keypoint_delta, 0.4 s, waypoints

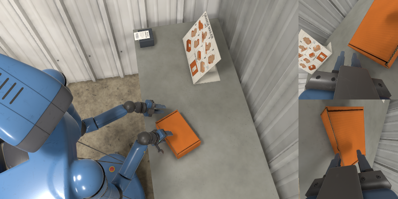R 10 1483 542, 53 79 32, 68 -62 40, 52. L -10 1499 730, 88 45 12, -30 75 -59, 25. Base. Camera 2404, -6 88 47, 100 6 0

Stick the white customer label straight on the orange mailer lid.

R500500500 L497516511511486511517458473 B500500500
